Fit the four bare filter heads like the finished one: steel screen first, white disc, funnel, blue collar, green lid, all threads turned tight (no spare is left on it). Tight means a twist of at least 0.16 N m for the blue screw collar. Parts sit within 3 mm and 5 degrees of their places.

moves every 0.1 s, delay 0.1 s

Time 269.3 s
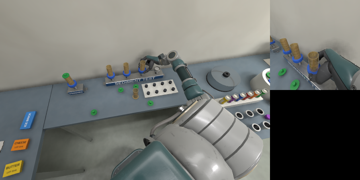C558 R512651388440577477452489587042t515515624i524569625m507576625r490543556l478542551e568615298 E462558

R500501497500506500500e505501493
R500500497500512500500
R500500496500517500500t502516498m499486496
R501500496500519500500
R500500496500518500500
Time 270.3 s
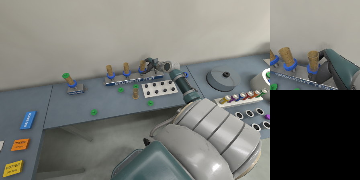C558 R512652388436577503491488599042t516516624i524569625m506577625r490543556l478542551e572619284 E462558

R500499498
hold
hold
R499499499500494500500
R499499499500487500500
R499500500500482500500t499516497m500485495
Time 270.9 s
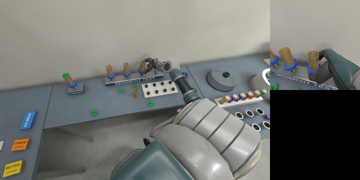C558 R512652388436577500485488598042t515516624i524569625m506577625r490543556l478542551e573618287 E462558

R498499500500481499500
R498499499500480499500
R498499499500480500500
R498499499500481500500t499516498m500486496
R498498498500482500500
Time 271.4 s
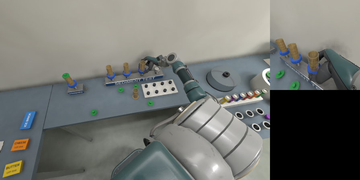C558 R512652388441577478453489588042t515515624i523569625m506576625r490543556l478542551e570613299 E462558

R498496498500488500500
R499494498
R500492497500503500500
R500491497501508500500
R501492498501509500500
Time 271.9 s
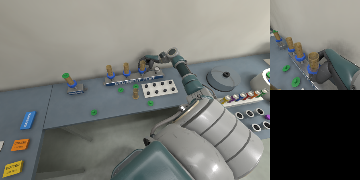C558 R512650387443577471444489582042t513515624i524568625m506576625r490543556l478542551e570611301 E462558

R501494499500508500500
hold
R499499499500502501500
hold
hold
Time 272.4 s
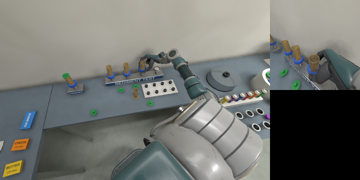C558 R512648388440577477452488587042t513515624i524568625m506576625r490543556l478542551e572612299 E462558

hold
R500501499500500499500
R499503500499500498500t502517498i499498500
R499504501
R499504501
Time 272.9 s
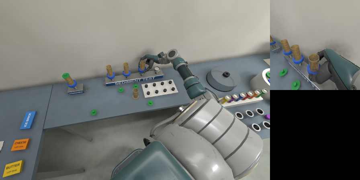C558 R512649388442578476451490587042t515515625i523568625m506576625r490543556l478542551e571612299 E462558

R500503500
hold
R499500498t499517497
R499501498
R500502498
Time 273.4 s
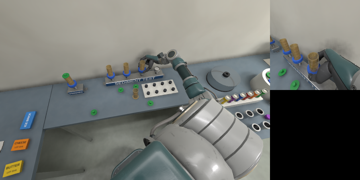C558 R512651388442578476451490587042t515515624i523568625m506576625r490543556l478542551e570612300 E462558

R500502498
R500501498500503499500
R500501497500507499500
R500501497500512500500
R501501497500516500500e510504482
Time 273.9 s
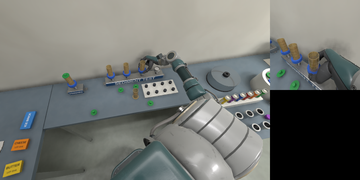C558 R512652388440578482460491591042t514515624i523568625m506576624r490543556l478542551e572614296 E462558

R501500497500519500500
R501500497500519500500
R500499497500515500500
R500499498500511500500
R500499498500507500500
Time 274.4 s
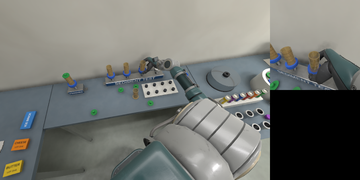C558 R512652388437578499487490599042t514515624i523568625m506576625r490543556l478542551e575616287 E462558

R500499498500504500500
R500499499500502500500
hold
hold
R500500498500511500500
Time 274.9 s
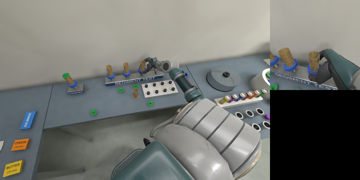C558 R512652388437578502491490599042t514515624i523568625m506576625r490543556l478542551e575617286 E462558

R500500497500522500500
R501499496500530500500
R501499496500533500500
R501499496500534500500
R501500496500536499500
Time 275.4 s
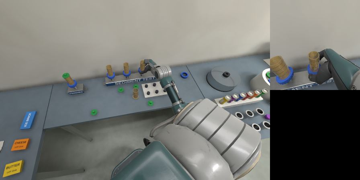C558 R512652388445577532540490591042t514515624i523568625m506576625r490543556l478542551e551632271 E462558

R501500496499539499500t499517497i500498499m500486496e416515483
R500501496499541499500e434505494
R499501497499544499500e453498509
R498501498499550499500e466493527
R498500499499551499500e477489544
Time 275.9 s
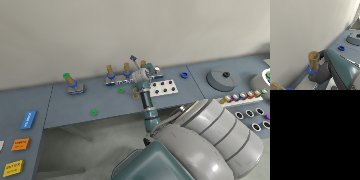C558 R513652389483578560592491537042t514514624i524568625m507576625r490543556l478542551e520635272 E462558

R499500500500544499500e485487549
R500500500500534499500e489486543
R501499500499522499500
R501499500499511500500i500500501
R502500499500504500500
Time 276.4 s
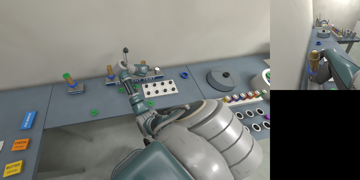C558 R513651388517578561598490484042t513514624i523567625m506575625r490543556l478542551e513629288 E462558

hold
R502500500
hold
Rt502519498
hold
Rt501511499m500492498
Rt500502500m500499500
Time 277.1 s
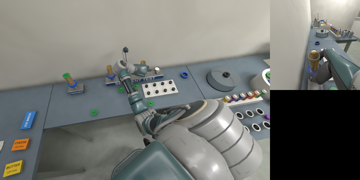C558 R513651389518577561598490483042t513514624i523566625m506575625r490543556l478542551e513629288 E462558

R502500500497499501500t500499500i500501500m500501500
R501500499492499505500t500499500i500502500m500502500
R501500499488496507500t500499500i500503500m500502500
R501501499488485506500t500498500i500504501m500503500
R503502499491471503500t500494499i500513500m500507500r500499502l500499502e543509495
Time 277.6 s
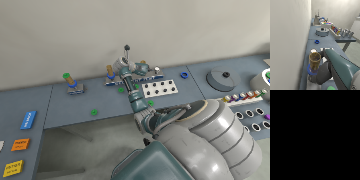C558 R513651388510585552599495488047t513511624i524568625m506578625r490543556l478542551e513629289 E462558

R504503499493456502500t501496500i500520500r500499504l501498503e572511490
R505504501494446500500t502499500i500522499m500504500r500497505l501498506e582506487
R503503502495441500500t502503500r500499506l500500504e581496489
R500498501497441499500t501503500i500501500l500500503
R499497501500442500500i500495501r500501503l500500502
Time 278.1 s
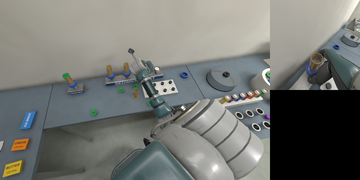C558 R513653388472591531574500567064t515508624i523590624m506584625r490540563l478540557e550629285 E462558

R499498501501445500500i500494501r500500502
R500498502501450501500l500500501
R499498502500455501500r500499501l500500501
R498498502501459501500
R498498501501463501500r500500501
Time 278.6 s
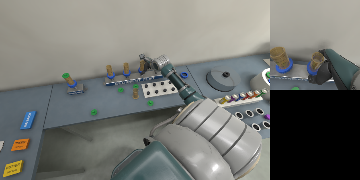C558 R512653388459591497494501600060t515509624i523584625m506584625r490540565l478540559e577610295 E462558

R499498501501469501500l501499501
R500498501501479501500
R500498499501488500500
hold
hold
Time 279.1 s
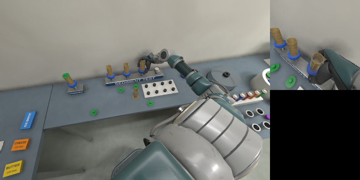C558 R512653388463591481455500589060t515510624i523584625m506584625r490540566l479539560e578604302 E462558

hold
hold
R500499499500501501500t500505500i500496500m500496500
Ri500495500m500495500
R500499499t500505500i500495500
Rt500499500i500495500m500495500
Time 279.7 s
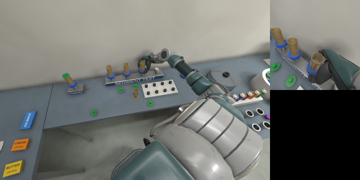C558 R512653388462591481456500590053t515512624i523580625m506580625r490540566l479539560e578604302 E462558

Rt500499500i500495500m500496500
R500499499500502500500i500495500m500496500
R500500498500511500500i500495500m500496500
R501500497500520499500t500502500i500499500m500500501
R501499495500529499500t501510500i500498500m500498500r500500499l500500499e502513480
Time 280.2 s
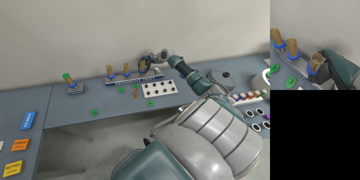C558 R512653388460591485466500594049t515511624i524574626m506576625r490540566l479539560e580605300 E462558

R501499495500536500500t501516499i499495499m500494499r500500497l500500497e490526475
R501500495500540501500t502518498i499491498m500491497e476537473
R501500495499544500500i499490498r500500497l501500497
R500499495499548500500t501517497i499488498m499488497r500500497l501501497
R499499495499552500500r500500497
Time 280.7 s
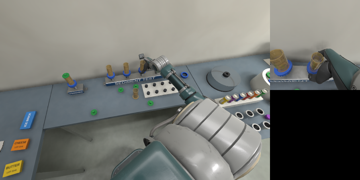C558 R512653388460591514533500594046t516515625i524575626m507577625r490540563l479539556e565623287 E462558

R498499495499556500500r500500497l500500498
R497499495499558500500t500518497r500500497l500500498e421516509
R496499495499559499500e422503520
R495499496499553499500e431493525
R495499496499543500500t501520497i498491498m500491497r499501498l500501498e445488525
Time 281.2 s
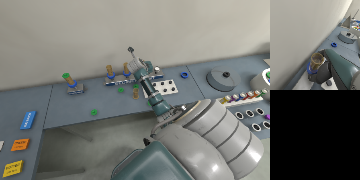C558 R513652388490590542597500522046t515513624i524573626m506575625r491540558l479540553e527630291 E462558

R496498497499529500500
R497498497499517500500
R498498498499508500500t501519497r500502499l500501499
R498498498499503500500
hold
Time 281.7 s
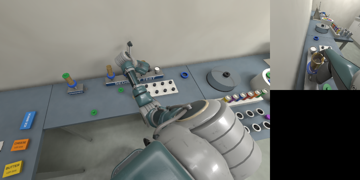C558 R513652388507590542599499484046t515514624i524574626m506575625r490542556l478541551e517626296 E462558

hold
Rt500513499i499493499m500493499
R498499498500497501500t500504500i500498500m500498500
R500499498500487501500t500499500i500501500m500501500
R501499498500475500500t500498500i500501500
R503499499500460500500t500498500i500501500m500501500
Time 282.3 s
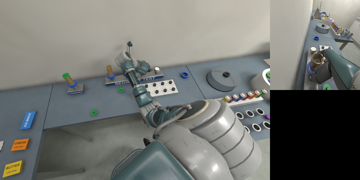C558 R513652388502590543600500495049t516512625i524576626m506577626r490542556l478542551e522628293 E462558

R504500501500448500500t500498500i500502500m500502500e566508478
R504500502500442500500t500496500i500503500m500504500e578499482
R502499502501442500500t500497500e579487490
R501499502501444501500t499500500i500504500r500500503l500499503
R500498502501446501500t499503500r500499504
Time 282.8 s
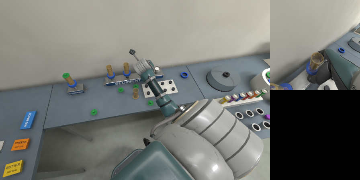C558 R513653388468591526563500578057t516508625i524579626m506581626r490542556l478542551e558626286 E462558

R500498503501450501500r500497504l501498506
R499499503501455501500t500502500r500498505l500499503
R499499502500459501500r500499505
R500498502500464500500r500501503l500500502
R500498503500468500500r500500502
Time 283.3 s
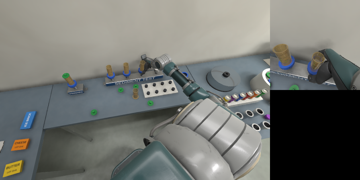C558 R512653388459591493484501599056t515511625i524582626m506582626r490540564l478540556e580605298 E462558

R500499502501476501500r500500502
R500498501501486501500l501500502
R500498499500494500500
R500499499500498500500
Rt500501500
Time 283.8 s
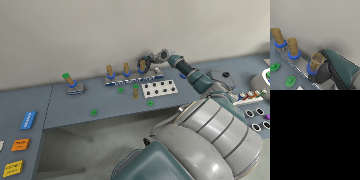C558 R512653388462591481456500590056t515511625i524582626m506582626r490540566l479539559e580602303 E462558

hold
Rt500502500i500498500m500497500
Rt500500499i500495500m500495500
R500498498500501500500m500495500
Ri500494500m500494500
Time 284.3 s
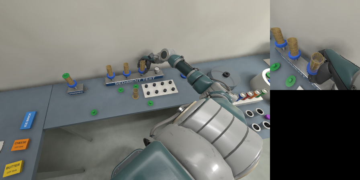C558 R512653388462591481456500590052t515511624i524578626m506577626r490540566l479540559e580602303 E462558

R500499498500502500500i500494500m500494500
R501500498500509500500t500500501i500493500m500499500
R501500497500519500500t500502500i499498499m500498499
R502500495499528499500t500509500i499497499m500495498r500500499e504511482
R501499494499534500500t501516498i499493498m500492497r500500497l500500497e493525476
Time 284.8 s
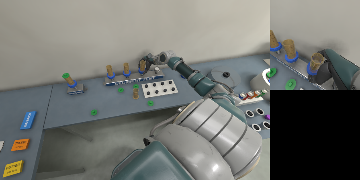C558 R512653388459591491479500598048t515512624i524574626m506576626r490540566l479540559e582603299 E462558

R501499495500538500500t501518498i499489498m500489497
R501499495500543500500t501516498m499488497r500500497
R501499495500549500500i498488498r500500497l501501498
R500499495499554500500r500500497l501501498
R499499494499557499500i498489498r500500497l500501498e426532497
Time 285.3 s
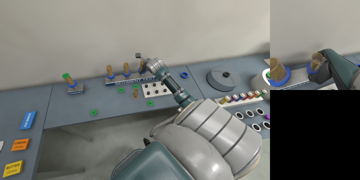C558 R513653388464590523556501583046t516514624i524573626m506575626r490540561l479540555e561625286 E462558

R498499494499559499500r500500497l500500498e422520508
R497499495499560500500e420508518
R496499496499554500500t499517498m500490497r500501498l500501498e428497523
R496498496499544499500e443490524
R496498497499531499500
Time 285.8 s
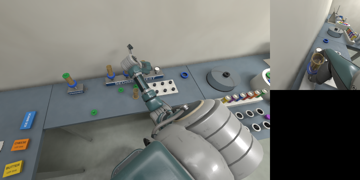C558 R513653388499590543600500502046t515513624i524573626m506574625r490541558l478541552e525628294 E462558

R497498497499519500500i499491498r499501499l500500499
R498498497499510500500
hold
Rr500501499
hold
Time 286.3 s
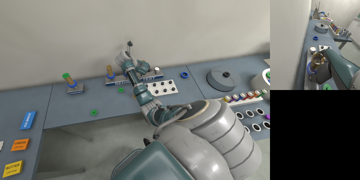C558 R513652388507591542599500483046t515513624i524572625m506575625r490542556l478542551e519626298 E462558

hold
R498499498500499500500t500509499i499496499m500495499
R498499498500497500500t500499500i500499500m500499500
R500499498500487501500i500501500m500501500
R501499499500475501500t500498500i500501500m500501500
R502499499500460500500t500498500i500502500m500502500e549511480
R503499500501449500500t500497500i500502500m500502500
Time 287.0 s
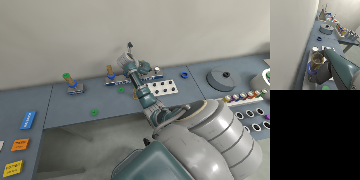C558 R513652388496591542600500508050t515511624i524575626m506577626r490542556l478542551e530629292 E462558

R504500501501443500500i500507500m500506500r500499504l500500502e577497480
R503499502501442500500t500501500i499507500l500499503e579485489
R501499502501444500500t500503500i499504500m500503500r500497504l501497504
R500498502501446501500r500499505l501498505e570463510
R500498502501451501500l500500503
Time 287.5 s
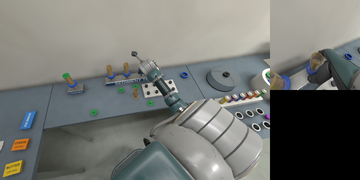C558 R512653388463591519546500589057t515510624i524583626m506583626r490540561l478539555e568621288 E462558

R500498502501457501500r500501503l500501503
R499499502500461501500r500500502l500500502
R499499503500464500500r500500502
R500498503501467500500e504475526
R500498502501476501500
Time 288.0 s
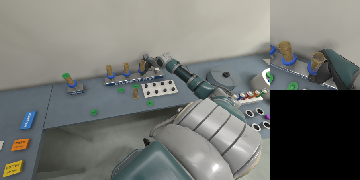C558 R512653388460591489474501597056t515511624i524582626m506582626r490540566l478539559e582600302 E462558

R500498501500485501500
R500499499500492500500
hold
hold
hold
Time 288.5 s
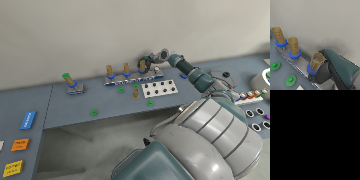C558 R512653388463591481455500589056t515511624i524582626m506582626r490540566l478539559e581600304 E462558

R500499499500501500500t500504500i500496500m500495500
Rt500505500m500494500
R500498499500501500500t499500500i500495500m500494500
R500498499500503500500t500499500i500495500m500494500
R501499499500511500500i500494500m500499499
R501499497500520500500i500494500
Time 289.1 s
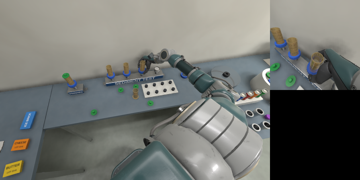C558 R512653388462591482459500591050t515511625i524576626m506576626r490540566l478539559e582600303 E462558

R501499495500528500500t500502500i500498500m500497499
R501499495500533500500t501509499i499496499m500493499r500500499
R501499495500535500500t501515498i499492498m500490498r500500497l501500497
R501500495500540500500t501518498i499489498m500488497
R501499495499547500500t501516498i499489498r500500497
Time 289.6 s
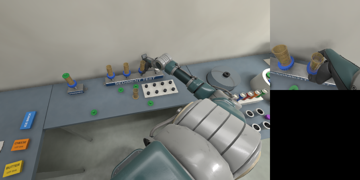C558 R512653388458591505511500599047t515514624i524575626m506576626r490540564l479539558e577612292 E462558

R500499495499553500500t500516498r500500497l501501498
R499499495499557500500l501501498
R498499495499559500500r500500497l500500498
R497499496499560500500i498491498m499490497l500500498e419512517
R496499496499555499500t500518497r500501497l500500498e428499524
